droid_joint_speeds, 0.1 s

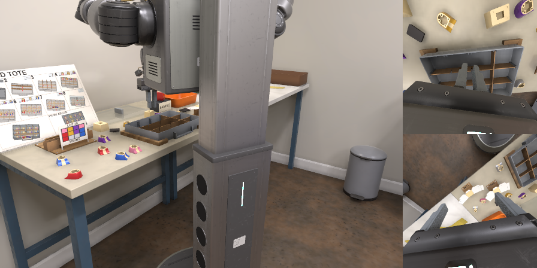R joints -26 135 29 125 -61 29 154, 412 -388 315, 0 0 -100, 0 100 0, 110. L joints 99 3 -113 106 -66 2 16, 446 37 104, 1 0 -100, 10 -100 0, 13. Torso joints 751. Base. Camera -782 494 425, 82 -47 -33, -50 -87 1

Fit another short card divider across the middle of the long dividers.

[-0.01, 0.01, 0.01, 0.00, 0.01, 0.00, 0.01, 0.00, 0.11, 0.51, -0.18, 0.16, 0.10, -0.01, -1.07, 0.88, 0.002, 0.000, 0.000, 0.00]
